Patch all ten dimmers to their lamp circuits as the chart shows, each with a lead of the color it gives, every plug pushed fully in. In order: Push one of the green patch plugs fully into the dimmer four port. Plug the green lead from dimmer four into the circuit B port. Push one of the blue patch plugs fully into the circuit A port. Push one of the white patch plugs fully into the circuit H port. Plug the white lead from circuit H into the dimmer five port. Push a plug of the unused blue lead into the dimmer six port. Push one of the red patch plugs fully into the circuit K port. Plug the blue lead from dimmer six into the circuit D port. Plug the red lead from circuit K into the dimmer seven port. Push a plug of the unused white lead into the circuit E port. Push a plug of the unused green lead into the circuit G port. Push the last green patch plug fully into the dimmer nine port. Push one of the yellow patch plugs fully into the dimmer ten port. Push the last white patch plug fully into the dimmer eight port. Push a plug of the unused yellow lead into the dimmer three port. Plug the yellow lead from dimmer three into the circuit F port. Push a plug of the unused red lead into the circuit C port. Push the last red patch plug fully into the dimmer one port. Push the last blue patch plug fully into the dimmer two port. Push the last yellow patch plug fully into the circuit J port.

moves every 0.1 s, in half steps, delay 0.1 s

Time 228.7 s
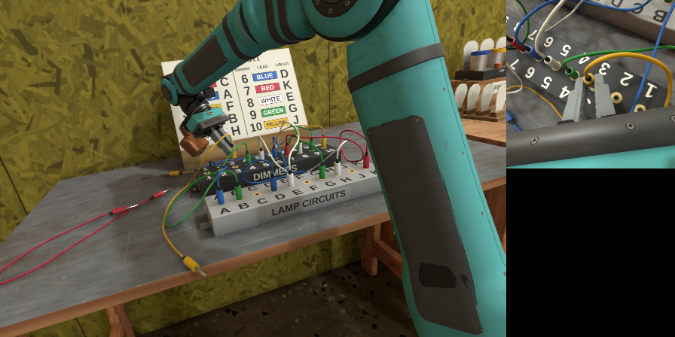C520 R480550430555576464445500417011

R503514498
R503512498
R502512499
R502514499
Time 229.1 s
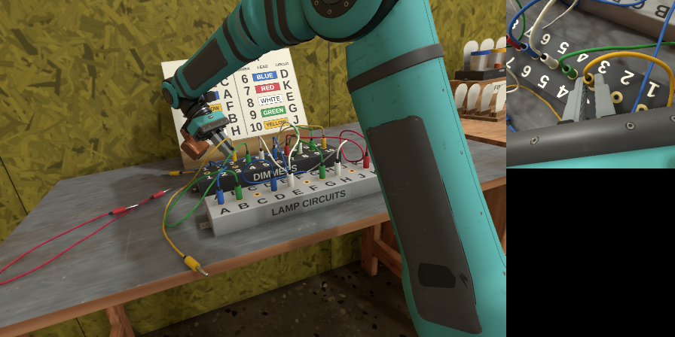C520 R480552430554576464445500417011

R503516501
R504516499
R504516499
R503518498
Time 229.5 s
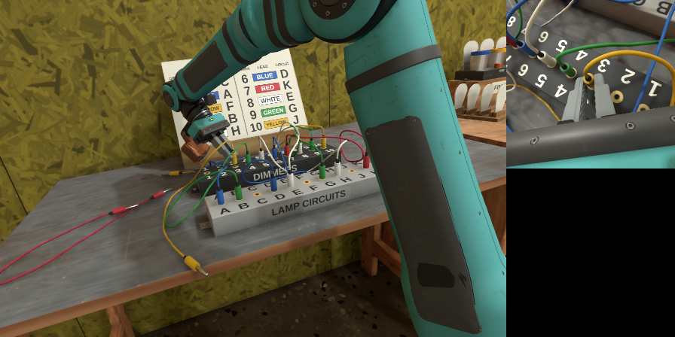C520 R480554430555576464445500417011

R503520498
R503522498
R504520499
R506520498
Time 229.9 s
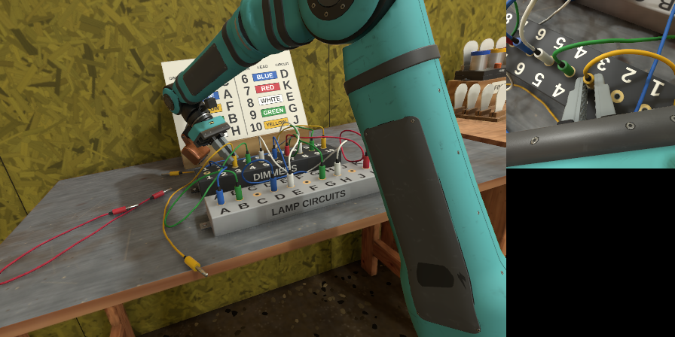C520 R480556430555576464445500417011

R506520498
R506522498
R506524498
R502498499
hold
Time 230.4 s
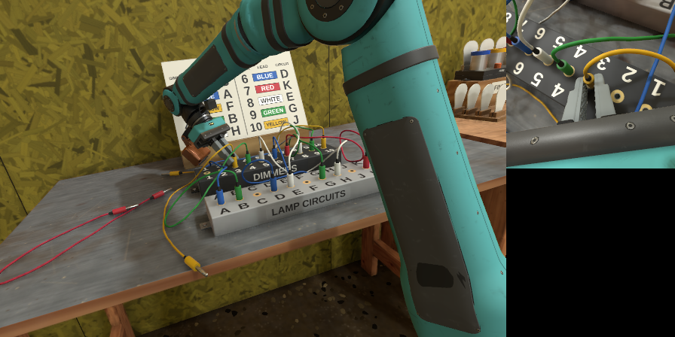C520 R480557430555575464445500417011

hold
hold
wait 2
R504498499501500502510
R503496501501500502506
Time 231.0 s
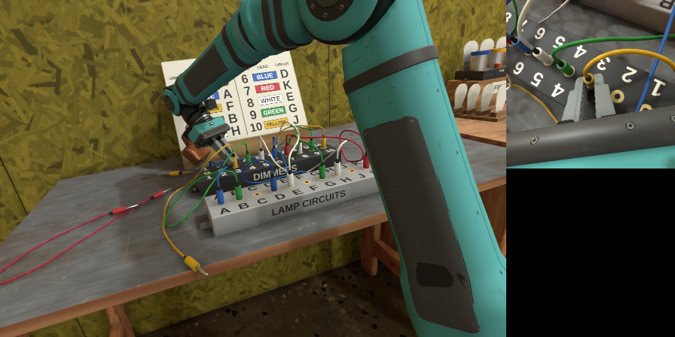C520 R480557430555575464445500417011

R498486504502500503500
R490468507504502507500
R480434506510506515500
R476402504515512523500
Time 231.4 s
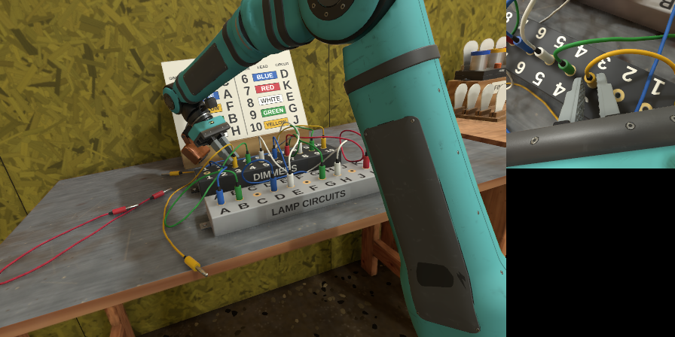C520 R479556430554576464445500417017

R477380494523520531500
R482376481526528533500
R484390461527540530500
R482408440528550527500
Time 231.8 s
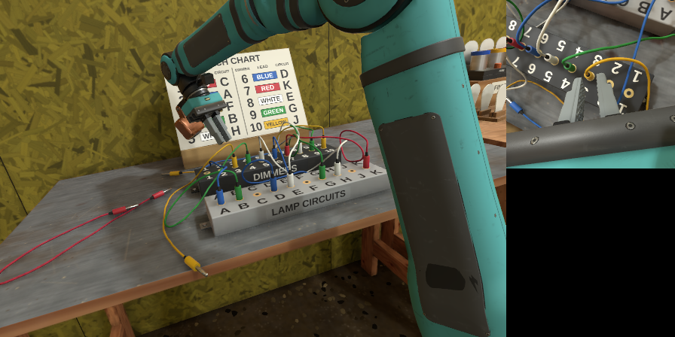C520 R476540430540586468437500422017

R478432416528564525500
R472452396529576522500
R469468381528584517500
R467482373527588516500
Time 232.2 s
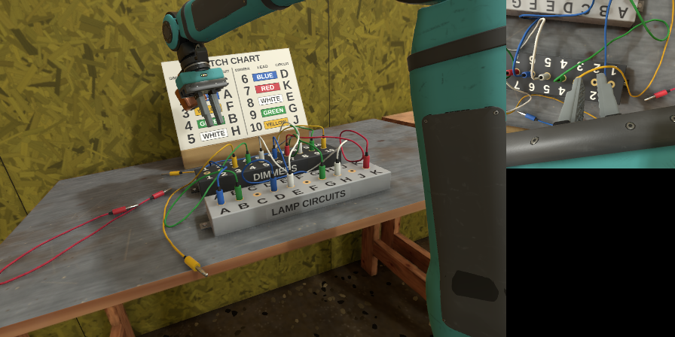C520 R472528419518595474417501445017

R466490369527590511500
R465496367526590507500
R465498367527592501500
R467504371528592498500
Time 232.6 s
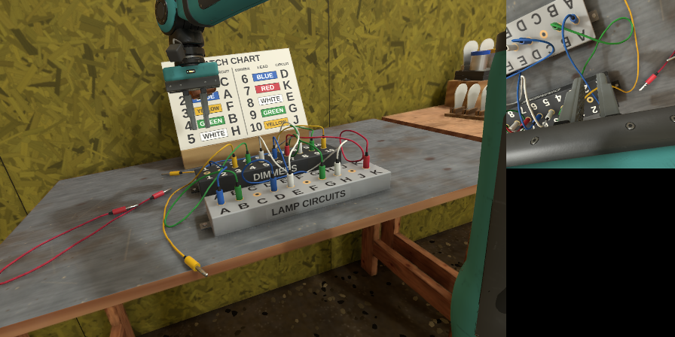C520 R467526399502599484401500490017

R468514375528592496500
R471526380529592493500
R473542391528592488500
R475558401525590483500
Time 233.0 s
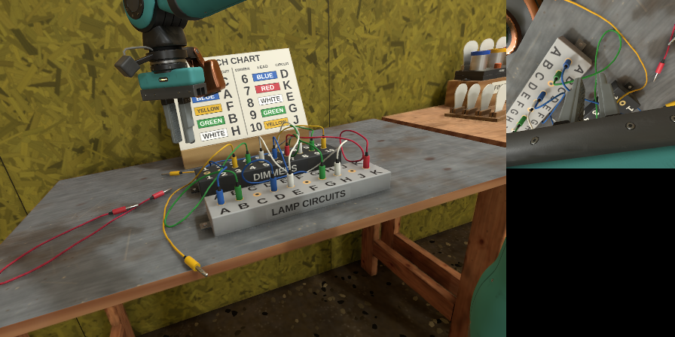C520 R461527380500600500408500538017

R479576413524588479500
R482592426522586476500
R485602438520580472500
R490602449516572473500
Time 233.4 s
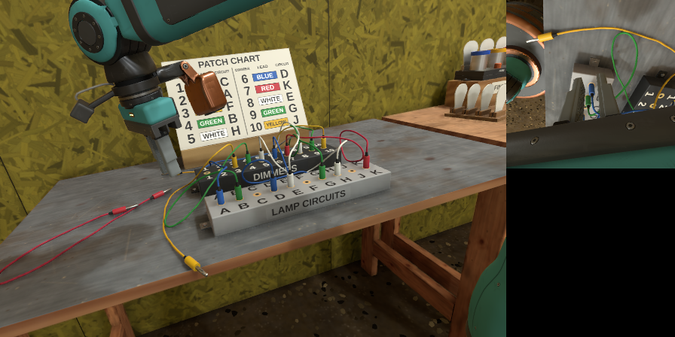C520 R457538365513598512436499577017

R493584464512554478500
R498562475506538484500
R501534487503522491500
hold
